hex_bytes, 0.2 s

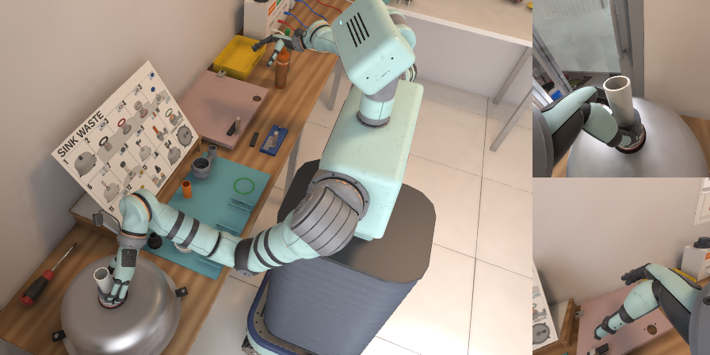R 35 782 1154, -72 57 -39, -48 0 88, 81, tips 13 -10 103, 18 89 104, 3 90 105. L -308 918 404, -53 82 -20, -35 0 94, 44, tips 13 -12 104, 20 -69 105, 5 -70 105. Base. Camera 1839, 5 77 63, 100 -6 0

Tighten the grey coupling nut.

8008008008008008000008008008008008008008008008008047F08015887FBB6AA1C800800800800800800800800800800800800
